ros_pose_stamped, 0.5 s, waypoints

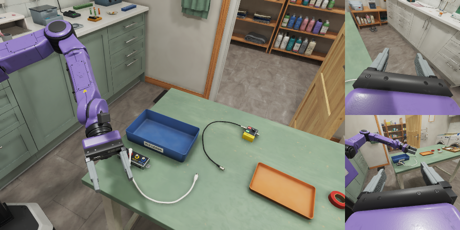R 483 -103 335, 4 100 -7, 100 -4 8, 94. L 619 354 237, 87 -35 -34, -39 -92 -5, 70. Camera 916 178 720, -48 62 -62, 75 66 8
right_pose: {position: {x: 0.4833, y: -0.1025, z: 0.3348}, orientation: {x: -0.508, y: -0.526, z: -0.510, w: 0.452}}
right_gripper: {position: 0.0940}
left_pose: {position: {x: 0.6191, y: 0.3542, z: 0.2365}, orientation: {x: 0.799, y: -0.177, z: 0.567, w: 0.096}}
left_gripper: {position: 0.0700}

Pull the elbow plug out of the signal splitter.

right_pose: {position: {x: 0.4840, y: -0.1039, z: 0.3343}, orientation: {x: -0.508, y: -0.526, z: -0.510, w: 0.453}}
left_pose: {position: {x: 0.5562, y: 0.4251, z: 0.1853}, orientation: {x: 0.825, y: -0.243, z: 0.500, w: 0.099}}
left_gripper: {position: 0.0600}
